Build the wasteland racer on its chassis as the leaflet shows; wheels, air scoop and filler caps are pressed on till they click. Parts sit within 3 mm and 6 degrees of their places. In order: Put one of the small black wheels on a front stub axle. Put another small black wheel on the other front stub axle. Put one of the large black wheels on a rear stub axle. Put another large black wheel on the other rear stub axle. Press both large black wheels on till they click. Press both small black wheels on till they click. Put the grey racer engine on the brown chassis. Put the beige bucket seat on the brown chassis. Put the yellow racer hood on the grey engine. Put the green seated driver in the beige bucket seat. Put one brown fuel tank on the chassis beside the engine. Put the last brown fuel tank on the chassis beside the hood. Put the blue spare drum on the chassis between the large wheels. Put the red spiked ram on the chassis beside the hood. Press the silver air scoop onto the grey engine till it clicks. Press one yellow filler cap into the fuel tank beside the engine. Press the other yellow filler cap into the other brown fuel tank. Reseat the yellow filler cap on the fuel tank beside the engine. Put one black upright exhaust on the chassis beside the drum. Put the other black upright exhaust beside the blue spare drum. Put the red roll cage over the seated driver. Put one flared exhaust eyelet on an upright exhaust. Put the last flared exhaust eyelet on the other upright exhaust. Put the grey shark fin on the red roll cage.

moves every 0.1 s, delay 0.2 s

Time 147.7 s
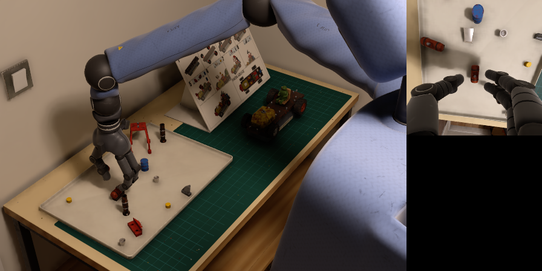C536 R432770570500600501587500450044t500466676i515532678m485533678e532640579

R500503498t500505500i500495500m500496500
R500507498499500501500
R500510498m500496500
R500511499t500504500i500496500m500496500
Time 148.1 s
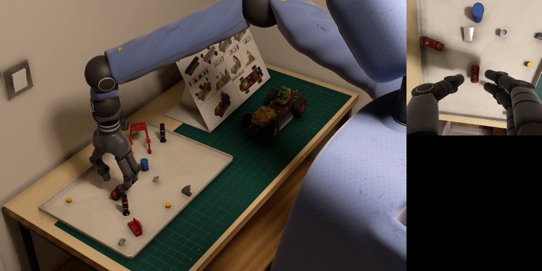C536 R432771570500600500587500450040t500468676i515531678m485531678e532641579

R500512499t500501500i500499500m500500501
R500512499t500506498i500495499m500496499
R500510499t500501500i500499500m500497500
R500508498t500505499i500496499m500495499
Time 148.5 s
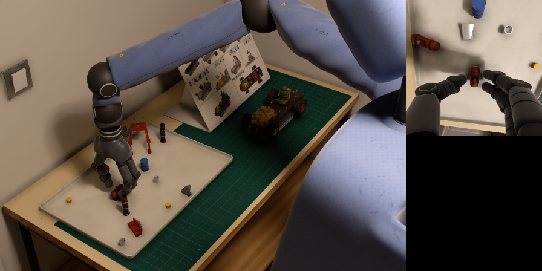C536 R432776570499600499587500450032t500472676i515527678m485528678e532644579

R500504498t500498501i500501500m500499500
Ri500501501
hold
hold
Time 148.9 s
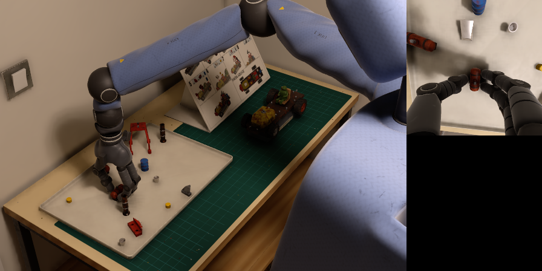C536 R432779570499600500587501450029t500474676i515525678m485525678e532647579

R500499499t500508501i500495500m500493501
R500500499t500509501m500491501
Rt500505500i500494500m500496500
Ri500495500m500499500
Rt500504498i500498499m500497498
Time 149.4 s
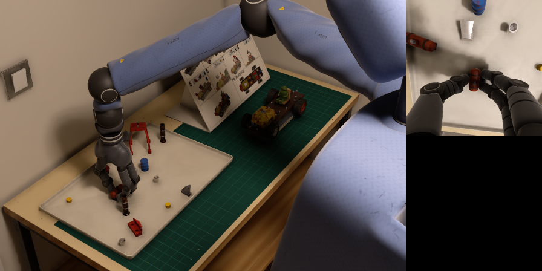C536 R432780570499600500587501450019t500479677i515522678m485520679e532647579

Rt500508497i500497498m500494498
R500498498t500511497i500496498m500492498
R500497499i500495498
R502492500501502500500t500509497i500494498
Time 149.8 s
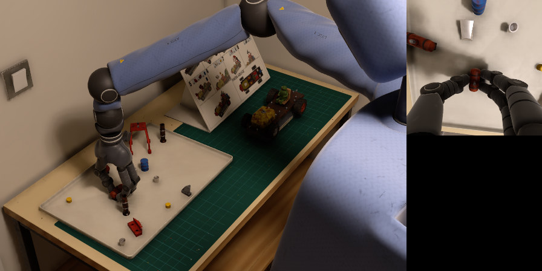C536 R432780570499600500587501450018t500480677i515521678m485520678e532647579

R506487503500505500500
R515483510500514500500m500492497
R525480519500523500500
R533479525500531500500e535497521
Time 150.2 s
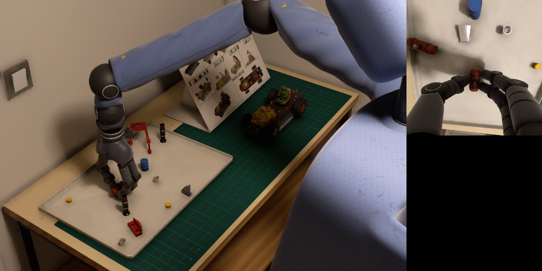C536 R434776571499600500584501445017t500481677i515521678m485520679e533646580

R539479531499537499500e540496522
R541481532499539499500e540494520
R542483532499539499500e539486517
R542484531500539499500e540489516
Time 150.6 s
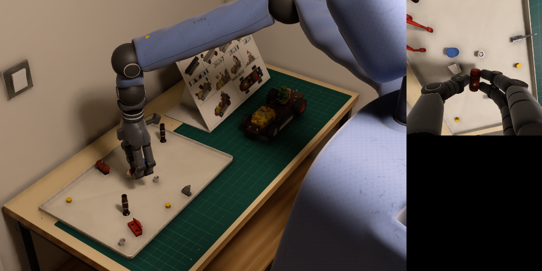C536 R449768583499600500549501413017t500481677i515521678m485520678e549643589

R543484532500539499500e539490514
R543485533499540499500e541490513
R543486533499540500500e542494512
R543487533500539499500e542500511
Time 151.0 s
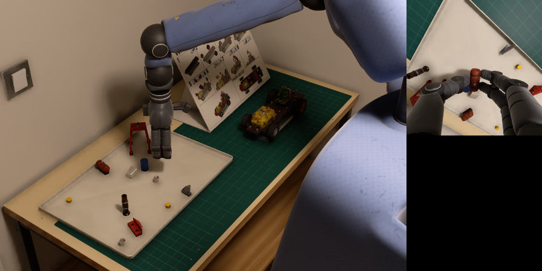C536 R467762597499600500493500400017t500481677i515521678m485520678e567638596

R543488533500538499500e536490507
R543489533500538499500e537490506
R543488533500538499500e538498506
R544490532500538499500e538501505
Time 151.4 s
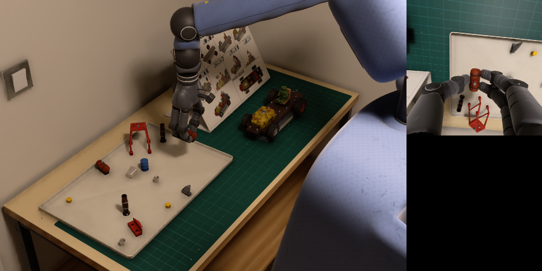C536 R486757611499600500439500420017t500481677i515521678m485520678e586634601

R544491533500538499500e533492502
R543492533500537499500e533493501
R543492534500536500500e534502502
R544494534500535499500e534509502
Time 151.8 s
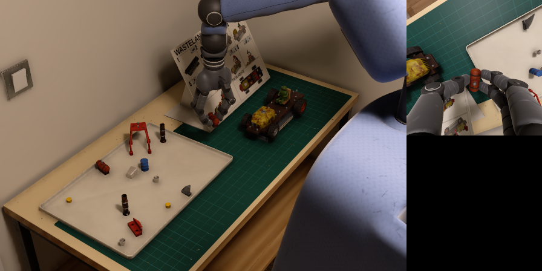C536 R505754626500600500406500465017t500481677i515521678m485520678e603631602

R544494534500535499500e531509501
R544497532500534499500e527501499
R544499533501532499500e524496498
R542502533501529499500e522500498
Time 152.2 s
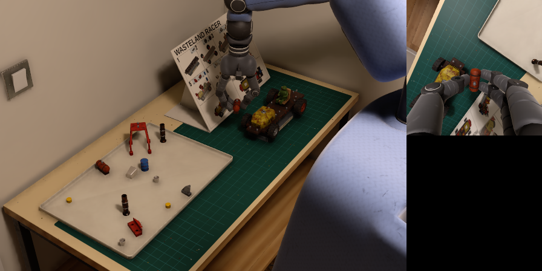C536 R524752640500600499401500517017t500481677i515521678m485520678e618632603

R542506532501525500500e522509499
R537515528500517500500e517515500
R529521522500509500500
R516521512501504499500
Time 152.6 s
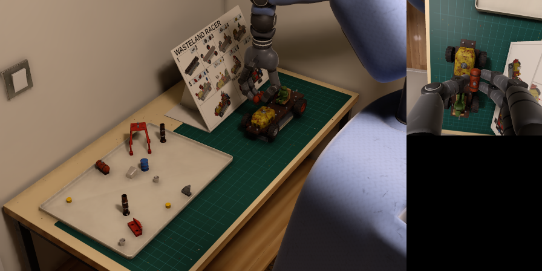C536 R542754655500600499416501554017t500481677i515521678m485520678e629632601

R506517503
R500508499
R499502498
hold
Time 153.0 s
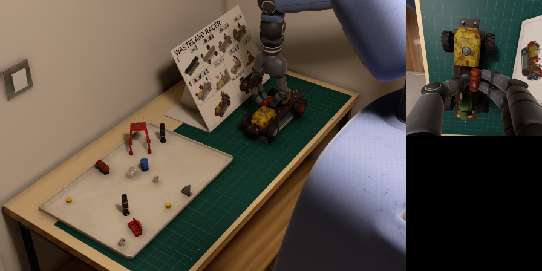C536 R548763660501600499419501559017t500481677i515521678m485520678e632637602

hold
hold
hold
hold
hold
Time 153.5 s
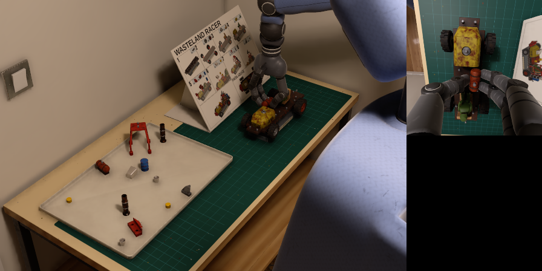C536 R548764659501600500419501559017t500481677i515521678m485520678e632638602

R499499498502497496500
R499501498504494493500
R498503498504496494500
R499504498
R501504499
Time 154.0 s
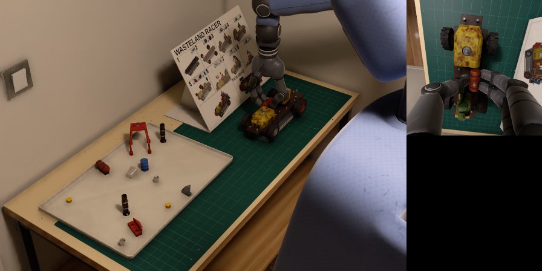C536 R548765659507600503416504555017t500481677i515521678m485520678e627637602

R501503499
R500502499
hold
hold
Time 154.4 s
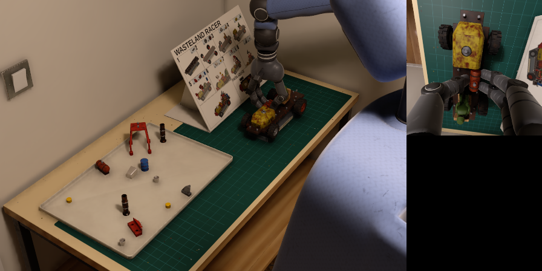C536 R548766660508600504416505555017t500481677i515521678m485520678e627638603

R500499498t500506498i500496499m500494499
R500498498t500502500i500499500m500498500
Rt500499500i500501500m500501500
Rt500498500i500502500m500502500
Rt500497500i500503500m500503500
R499497498500499500500t500496500i500504500m500504500
R497488497501496500500t500495500e496495500
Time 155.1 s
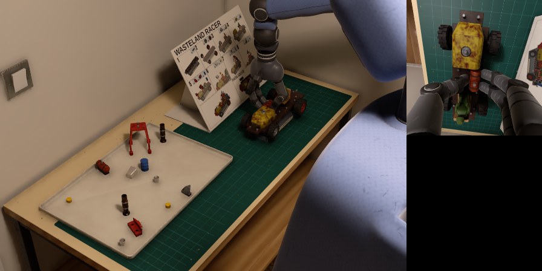C536 R548767660508600504416505555021t500479677i515523678m485521679e627638603

R492478494502492500500i500501500e497488499
R482473489505481499500e497483498
R473476484508470499500e495483498
R468481482510464499500e495484498
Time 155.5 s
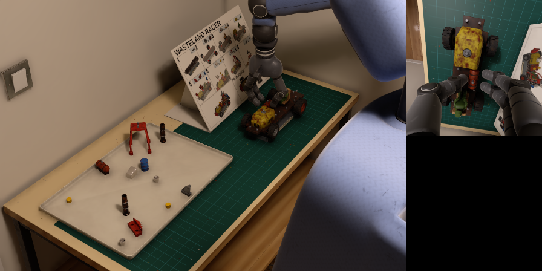C536 R546761658507599507412503547029t500474677i515526678m485525679e627635602

R466486482511462499500e498487498
R465489481511461499500e502501500
R466492481510461499500e506509501
R467494482510461500500e507504500
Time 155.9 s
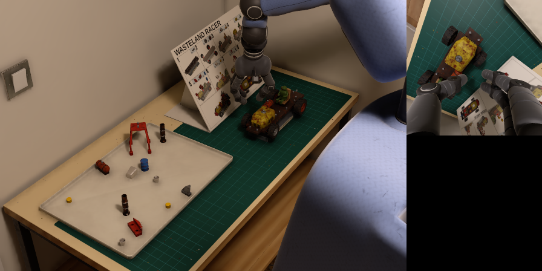C536 R530754651500597526401503488029t500474677i515525678m485525679e626627601

R467495482510461500500
R466496481511461500500
R466497481511461500500e505503500
R466497482510461500500e504502500
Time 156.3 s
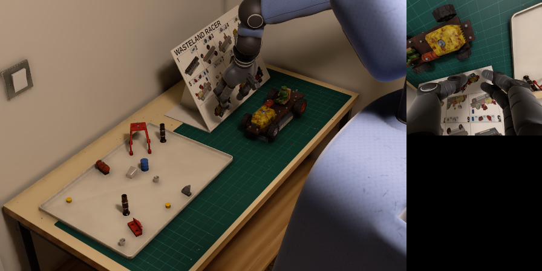C536 R515752644483592535423510437029t500474677i515525678m485525679e627627601

R465497483510461500500e508511501
R465499483510460501500e510520502
R466500483510460501500
R466499484510461501500
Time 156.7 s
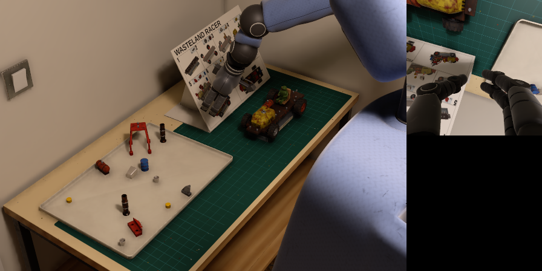C536 R501752638467588534463521410029t500473677i515525678m485525679e628628601

R464500483510461500500
R464501482510460500500e486504502
R463501483510460500500e486513503
R463501483510460501500
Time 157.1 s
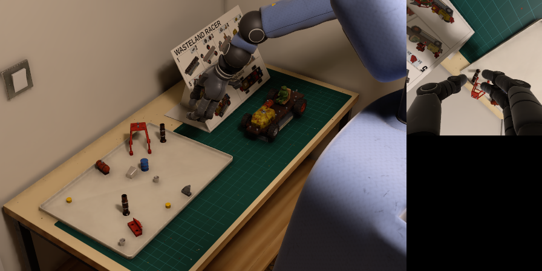C536 R486752631451584523518535408029t500473677i515525678m485525679e627632602

R463503484510461500500
R462502483510461500500
R461502482510461500500e454495499
R461503483510461500500e449498497
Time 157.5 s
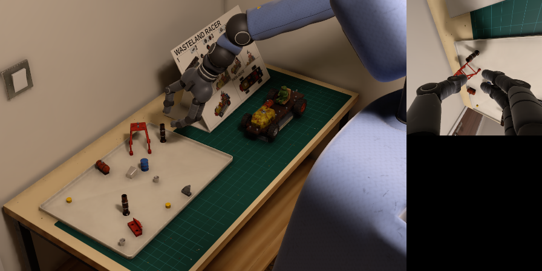C536 R470754625444583504564546439029t500473677i515525678m485525679e617634603

R460503483510461500500e446506496
R459505481510461499500e440507493
R457505481511461500500e434505489
R455507479511461499500e428515485
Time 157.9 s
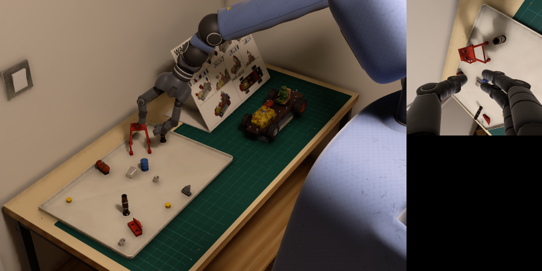C536 R453756617448584484586551491029t500473677i515525678m485525679e596633602

R454509478511462499500e428524482
R455511478509468500500
R460513480507476500500
R472512484504486500500
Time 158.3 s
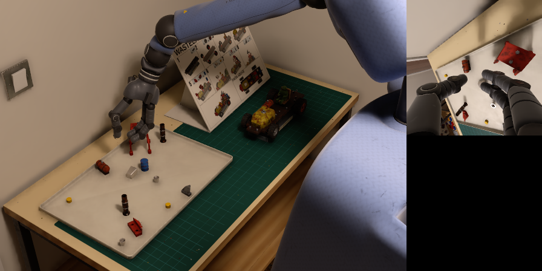C536 R434760609462588472575547546029t500473677i515525678m485525679e568637596

R484511489
R494507495501500500500
hold
hold
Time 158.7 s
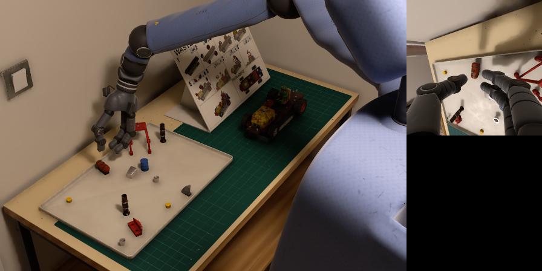C536 R423766604467589469566545560029t500473677i515525678m485525679e549640589

R499499498
hold
hold
hold
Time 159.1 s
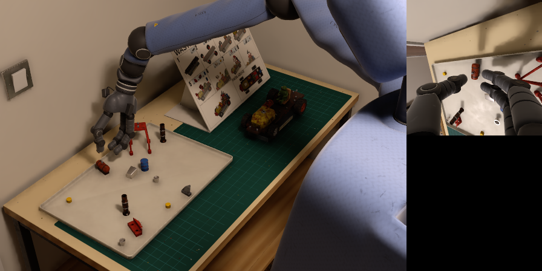C536 R423766603467589470566545560029t500473677i515525678m485525679e548640589

R500502498
R498507496
R496513494
R494517492
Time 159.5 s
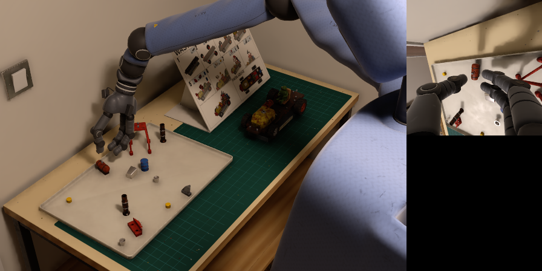C536 R423767603467589470566545560029t500473677i515525678m485525679e548641589

R493519491
R493518492
R495513495
R497508495501500500500
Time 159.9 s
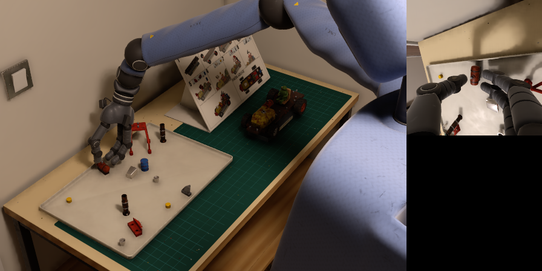C536 R420775601467590470566545560029t500473677i515525678m485525679e545646587

R498503497
R499500498
hold
hold
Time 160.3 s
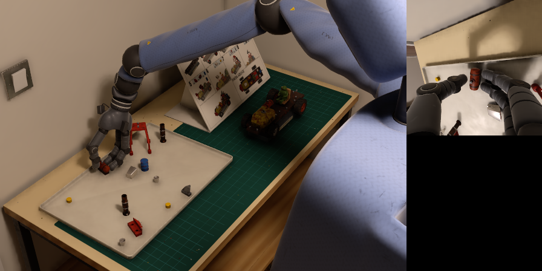C536 R419778600467590470566544560029t500473677i515525678m485525679e542649586

R500499498t500505500i500496500m500495500
Rt500506500i500490500m500494500
Rt500506500i500495500m500494500
R500499499t500506500i500495500m500494500
Rt500503499i500499499m500497499
